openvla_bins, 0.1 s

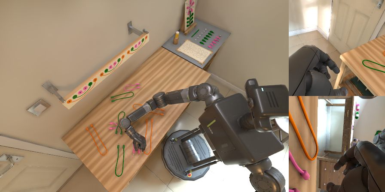R -31 369 968, -2 97 22, 99 5 -12, 16, tips 15 25 124, 15 68 125, 6 44 74, -10 40 66, -21 39 59. L 74 551 717, -34 -20 92, 86 -46 22, 17, tips 15 -24 124, 15 -69 125, 6 -43 74, -10 -40 66, -22 -39 59. Base. Camera 1100, -2 -48 -88

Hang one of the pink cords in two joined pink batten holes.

128 129 128 128 128 128 43 128 128 128 128 128 128 128 128 128 128 128 128 128 128 128 128 129 128 128 128 128 46 128 128 128 128 128 128 128 128 128 128 128 128 128 128 128 128 128 128
